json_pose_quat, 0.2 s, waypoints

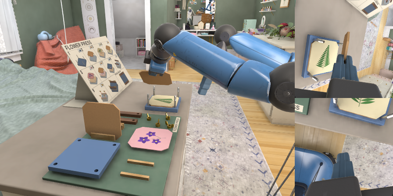R 391 -244 79, 28 -2 -96, 41 -90 14, 0. L 573 -171 170, 35 -70 -62, 1 -66 75, 3. Base. Camera 393 585 362, 24 -90 -36, -97 -25 -2
{"right": {"position": [0.391, -0.244, 0.079], "rotation": [0.041, 0.966, 0.217, 0.137], "gripper": 0.000}, "left": {"position": [0.573, -0.171, 0.170], "rotation": [0.406, 0.896, 0.076, 0.162], "gripper": 0.003}, "base": [0.000, 0.000, 0.000]}

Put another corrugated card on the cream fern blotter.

{"left": {"position": [0.559, -0.196, 0.149], "rotation": [0.473, 0.863, 0.087, 0.157], "gripper": 0.000}}
